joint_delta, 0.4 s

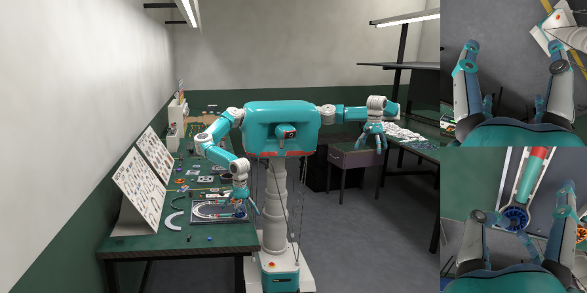R joints 63 47 -62 75 -103 84 65, 545 -288 840, 0 1 -100, -89 45 0, 19, tips 0 -16 111, 85 0 117, 0 16 111, -84 0 118. L joints 65 81 -39 114 -78 106 -40, 394 359 1071, 0 0 -100, 0 -100 0, 126, tips 0 73 123, 73 0 123, 0 -73 123, -73 0 123. Torso joints 438. Base. Camera 1736 -408 1516, -95 3 -30, 4 100 -2

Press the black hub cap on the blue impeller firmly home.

R515511505516508521509502t500500500i511500491m500501500r488500492 Lt500500500 B500500500
